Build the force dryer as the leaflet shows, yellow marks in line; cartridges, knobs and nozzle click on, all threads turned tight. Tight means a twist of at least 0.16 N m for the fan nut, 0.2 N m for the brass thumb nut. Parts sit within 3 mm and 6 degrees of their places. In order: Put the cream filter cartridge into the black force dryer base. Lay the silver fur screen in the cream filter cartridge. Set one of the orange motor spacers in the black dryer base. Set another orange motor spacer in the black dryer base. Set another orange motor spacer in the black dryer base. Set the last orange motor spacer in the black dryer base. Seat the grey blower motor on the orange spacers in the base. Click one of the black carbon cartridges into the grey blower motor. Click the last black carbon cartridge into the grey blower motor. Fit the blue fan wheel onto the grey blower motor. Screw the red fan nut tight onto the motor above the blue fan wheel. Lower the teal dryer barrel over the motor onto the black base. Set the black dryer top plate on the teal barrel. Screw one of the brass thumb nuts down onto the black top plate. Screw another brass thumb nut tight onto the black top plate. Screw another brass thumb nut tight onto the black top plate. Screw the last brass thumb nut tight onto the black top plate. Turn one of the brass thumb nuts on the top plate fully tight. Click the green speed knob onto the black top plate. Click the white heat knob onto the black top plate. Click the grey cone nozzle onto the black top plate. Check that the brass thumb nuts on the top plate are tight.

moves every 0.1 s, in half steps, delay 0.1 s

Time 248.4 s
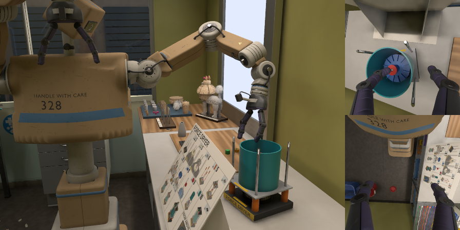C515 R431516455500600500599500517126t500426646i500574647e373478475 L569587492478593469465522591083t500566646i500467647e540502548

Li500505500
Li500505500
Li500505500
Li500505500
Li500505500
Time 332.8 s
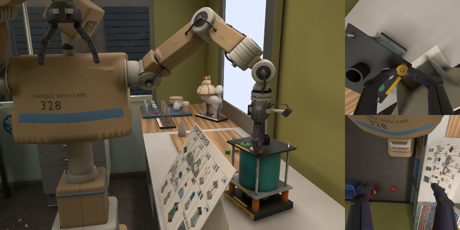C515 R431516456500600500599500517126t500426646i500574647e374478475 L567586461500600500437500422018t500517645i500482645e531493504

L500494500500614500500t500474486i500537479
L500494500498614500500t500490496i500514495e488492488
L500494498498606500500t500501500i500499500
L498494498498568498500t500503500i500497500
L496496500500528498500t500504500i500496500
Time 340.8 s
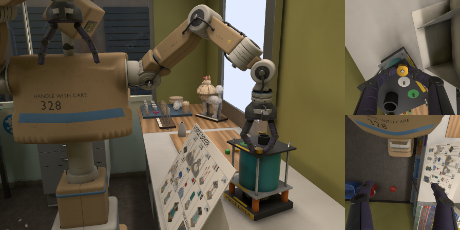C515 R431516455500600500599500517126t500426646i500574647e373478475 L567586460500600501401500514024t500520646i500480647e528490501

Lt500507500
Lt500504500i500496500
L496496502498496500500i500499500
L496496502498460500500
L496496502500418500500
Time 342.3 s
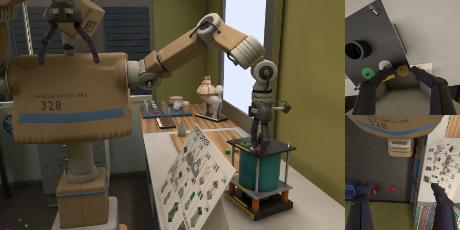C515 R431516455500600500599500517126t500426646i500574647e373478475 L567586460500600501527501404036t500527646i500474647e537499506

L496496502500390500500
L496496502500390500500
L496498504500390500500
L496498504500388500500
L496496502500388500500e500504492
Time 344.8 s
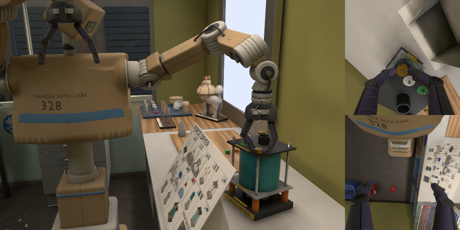C515 R431516455500600500599500517126t500426646i500574647e373478475 L567586460500600500411500545018t500517645i500483646e539503507

L496494502498606500500i500547467
L496494502500610500500
L496494502500610500500
L496494502500612500500
L496494502500610500500
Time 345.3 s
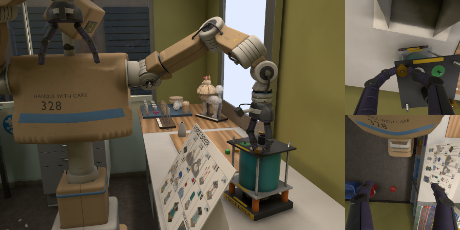C515 R431516455500600500599500517126t500426646i500574647e373478475 L567586460500600500484500599018t500517645i500483646e537499506

L496494502500608498500
L496494502500612500500
L496494502500610500500
L496494502500610500500
L496494502500608500500
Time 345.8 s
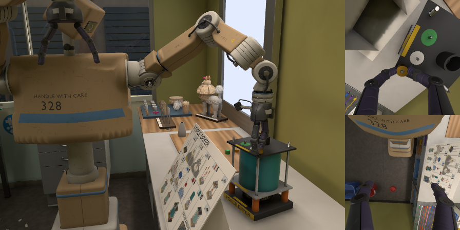C515 R431516455500600500599500517126t500426646i500574647e373478475 L567586460499600500574500567018t500517645i500483646e533495505

L496494504500610500500
L496494504500610500500e494496492
L496494504500610498500e500502496
L496494504500612498500e504506496
L496494504500610500500
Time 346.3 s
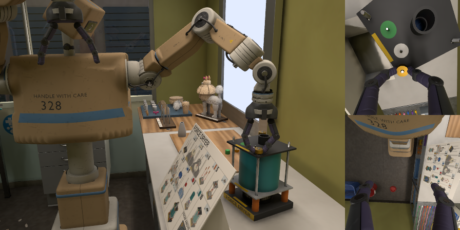C515 R431516455500600500599500517126t500426646i500574647e373478475 L567586460500600500597500474018t500517645i500483646e532493504

L496494504500608500500e500504492
L496494504500608500500e502506496
L496494504500610500500e504508496
L496494504500608500500e502506496
L498494504500608500500
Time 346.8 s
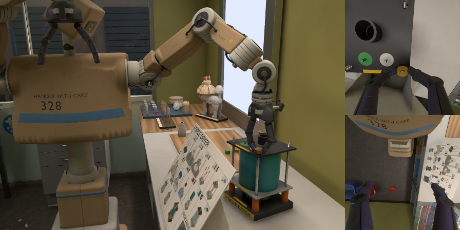C515 R431516455500600500599500517126t500426646i500574647e373478475 L567586460500600501531501405018t500517645i500483646e532493503

L498494504500608500500e500502494
L496494504500612498500e504504498
L498494504500612500500e506508500
L498494504500608500500
L498494502500608500500e498502494
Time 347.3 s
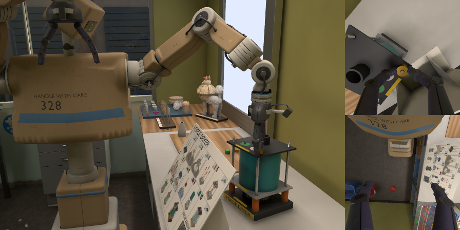C515 R431516455500600500599500517126t500426646i500574647e373478475 L567586460500600501438501422018t500517645i500483646e531493503

L498494504500612500500t500472485i500540475
L498494502500612500500t500489496i500517494
L498494502500604500500t500501500i500499500
L496494502500570500500t500503500i500497500
L496496502500530500500t500504500i500496500
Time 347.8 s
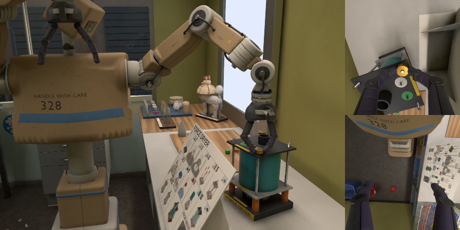C515 R431516456500600500599500517126t500426646i500574647e373478475 L567586460500600500400500505022t500519646i500481647e528490501

Lt500507500i500494500
Lt500505501i500494500
Li500496500
L498496504498496500500t500501500
L498496504498464500500
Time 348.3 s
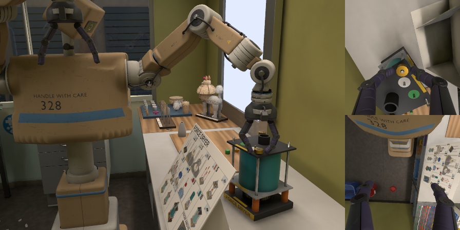C515 R431516455500600500599500517126t500426646i500574647e373478475 L567586460500600500401500511035t500526646i500474647e528490502

L498496502500420500500
L496496502500392500500
L496498502500386500500
L498496502500386500500
L498496502500390500500
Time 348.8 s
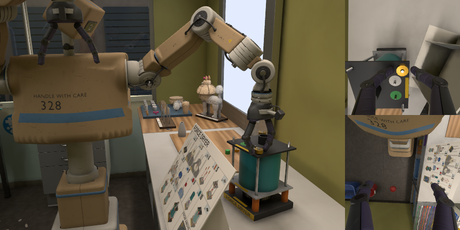C515 R431516455500600500599500517126t500426646i500574647e373478475 L567586460500600500421500438035t500526646i500474647e532493504

L496496502500386500500e520524503
L496498502500386500500
L498498504500386500500
L498496502500388498500
L496496502500388500500
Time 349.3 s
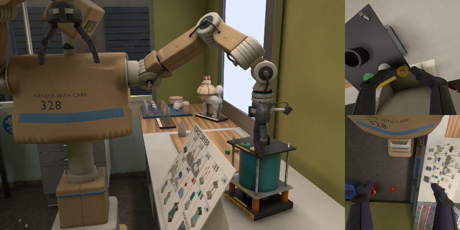C515 R431516455500600500599500517126t500426646i500574647e373478475 L568586460500600500512500401035t500526646i500474647e536498506

L496496502500388500500
L496498502500386500500
L496496502500386500500
L498496504500386500500
L498496504500386500500e502510492
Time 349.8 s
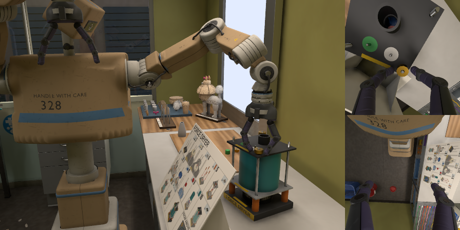C515 R431516455500600500599500517126t500426646i500574647e373478475 L567586460500600500591500458035t500526646i500474647e539502507

L496498502500386500500
L496496502500390500500e498502490
L496496502500388500500
L496496502500384500500e498500494
L498498504500386500500e498498494
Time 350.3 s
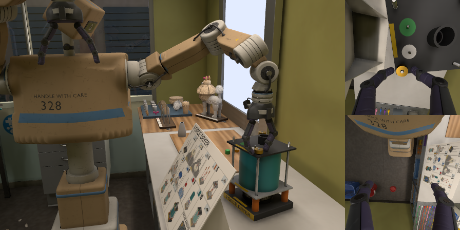C515 R431516455500600500599500517126t500426646i500574647e373478475 L567586460500600500583500556035t500526646i500474647e539503507

L498496502500386500500
L496496502498388500500e500502496
L496498504500388500500
L496496504500386500500e500502496
L496496502500388500500t500497500i500504500e498500496
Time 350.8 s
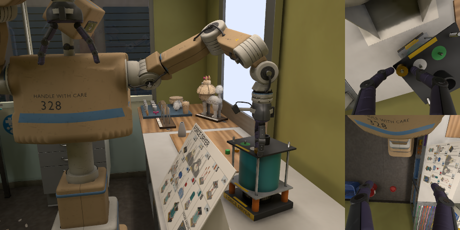C515 R431516455500600500599500517126t500426646i500574647e373478475 L567586460500600500495500600035t500526646i500474647e540503507

L496496502498388500500t500496500i500505500
L498496502500390500500t500496500i500505500e498502496
L498496502500420500500t500496500i500505500
L496496502t500496500i500505500
Lt500496500i500505500
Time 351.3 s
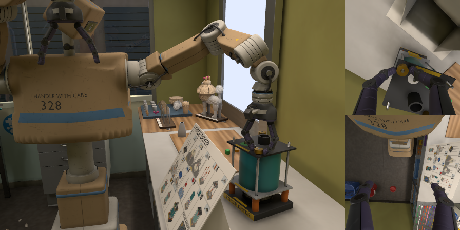C515 R431516455500600500599500517126t500426646i500574647e373478475 L567586460500600500422500563025t500521646i500480647e540503507

Lt500497499i500506498
L496496502500500500500t500483493i500526488
Lt500471485i500542474
L496496502500512500500t500466480i500548466
L496496502500554498500i500546467
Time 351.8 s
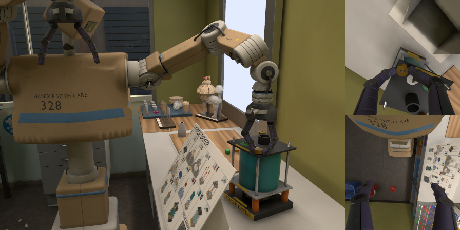C515 R431516455500600500599500517126t500426646i500574647e373478475 L567586460500600500422500563019t500518645i500482646e539503507

L496496504500592498500t500467481i500547467
L496494502500610500500
L496494502500612502500
L496494502500614500500
L496494504500612500500
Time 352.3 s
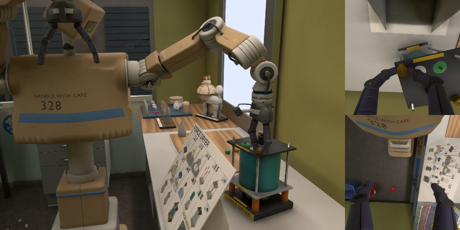C515 R431516455500600500599500517126t500426646i500574647e373478475 L567586460500600500496500600018t500518645i500483646e537499506

L496494504500614500500
L496494502500610500500
L496494504500612500500
L496494504500612500500
L496496504500614500500
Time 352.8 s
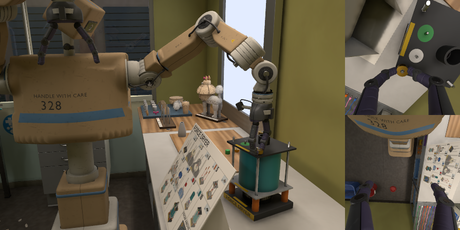C515 R431516455500600500599500517126t500426646i500574647e373478475 L567586460499600500583501556018t500517645i500483646e533495504

L496494504500612498500
L496494504500612498500e494498490
L498496504500614500500e502506494
L498496504500614500500e504508494
L498494504500598500500
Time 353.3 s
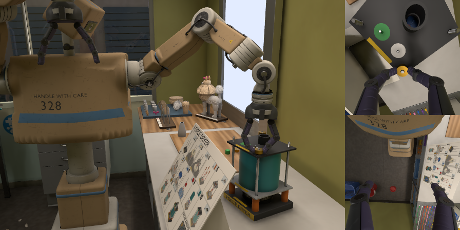C515 R431515455500600500599500517126t500426646i500574647e373478475 L567586460499600501591501458018t500518645i500483646e532493503

L496494504500556498500
L496494502500522498500
hold
hold
L496496502500544500500e508510498
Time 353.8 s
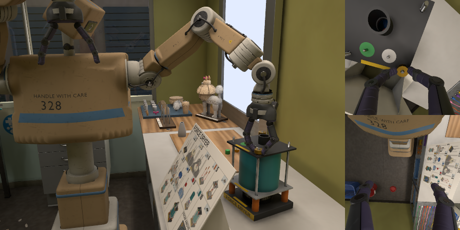C515 R431516455500600500599500517126t500426646i500574647e373478475 L567586460500600501570500429018t500518645i500483646e531492503

L496496504500588500500e508510500
L498494504500608500500e504506498
L496494504500602500500
L496496502500568500500
hold
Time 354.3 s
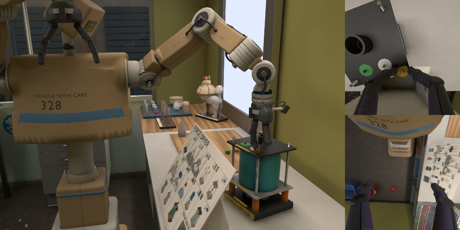C515 R431516455500600500599500517126t500426646i500574647e373478475 L567586460500600501504501400018t500518645i500483645e531492503

hold
hold
L496494504500548500500e508510502
L496494504500586500500
L496496504500568500500e502506498
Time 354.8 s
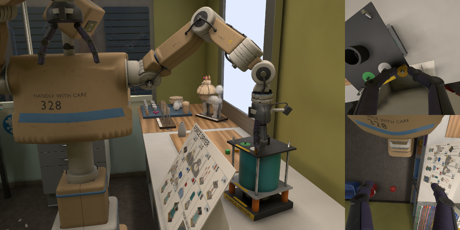C515 R431516455500600500599500517126t500426646i500574647e373478475 L567587460500600501478501402018t500518645i500483645e531493503

L496494504500530500500
hold
hold
L498496502500546500500e502504496
L498496502500586500500
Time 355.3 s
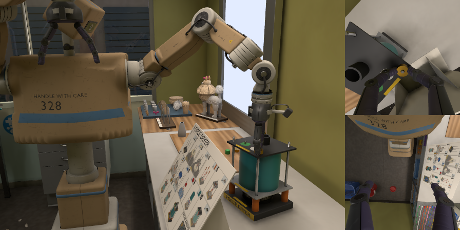C515 R431516455500600500599500517126t500426646i500574647e373478475 L567586460500600501456501410018t500518645i500483645e532493503

L498496504500570500500e500502496
L496496504500528500500
hold
hold
L496494502498494500500t500474487i500537478
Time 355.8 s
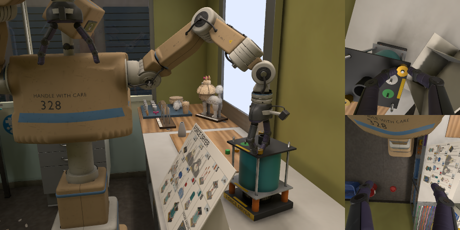C515 R431516455500600500599500517126t500426646i500574647e373478475 L567587460500600501425501434018t500518645i500483645e532493503

L496494502498488500500t500491497i500514495
L496494502500490500500t500501500i500499500
Lt500503500i500497500
Lt500504500i500496500
L496492502500498500500t500507500i500493500
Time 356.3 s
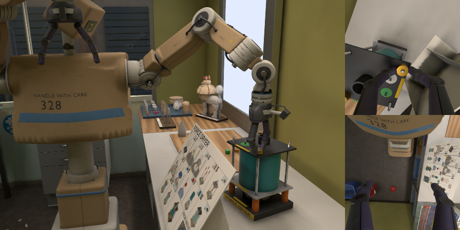C515 R431516455500600500599500517126t500426646i500574647e373478475 L567586460500600501429500429024t500521645i500480646e532493503

L498470506500482502500t500505500
L504450514502462504500t500506501i500493501
L513450534504446506500
L522462555506436508500i500497500
L528474567504434510500
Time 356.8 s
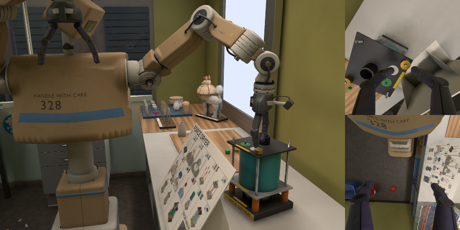C515 R431516455500600500599500517126t500426646i500574647e373478475 L569578465496600502453500412039t500528646i500472647e532491507

L532480571504432510500
L532480575502432510500
L530480575502432508500
L528484573500432508500
L528486575498432510500
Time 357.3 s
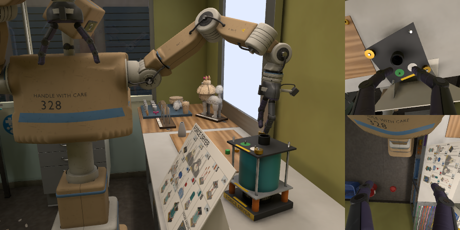C515 R431516455500600500599500517126t500426646i500574647e373478475 L578573483487599498513500401041t500529646i500472646e537493517

L530492573498434510500
L530500575496434508500
L528510575496434508500
L528516575494434508500
L528522573494432506500e516536560
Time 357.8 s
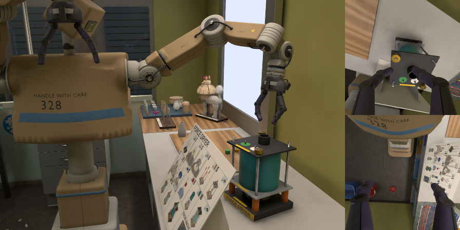C515 R431516456500600500599500517126t500426646i500574647e373478475 L586574502483597484568500426041t500529646i500472646e542500531

L528530573494432504500e510536570
L526540575492434504500e508542576
L526546573492434502500e504546578
L526558573492432502500e496550584
L526564571492434500500
